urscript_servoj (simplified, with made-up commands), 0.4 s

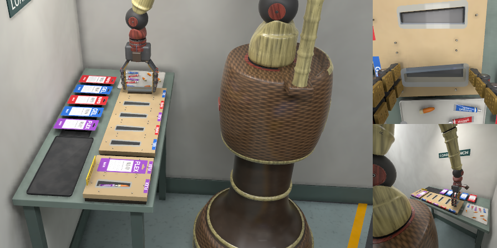R joints 14 20 44 93 1 23 -102, 509 -117 57, -1 1 -100, 100 -4 -1, 103. Torso joints 237. Camera 339 1397 871, -1 -84 -54, -100 -1 3
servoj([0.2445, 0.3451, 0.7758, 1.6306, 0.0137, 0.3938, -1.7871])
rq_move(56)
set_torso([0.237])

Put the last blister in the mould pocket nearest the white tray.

servoj([0.2440, 0.3492, 0.7784, 1.6288, 0.0139, 0.3888, -1.7866])
rq_move(61)
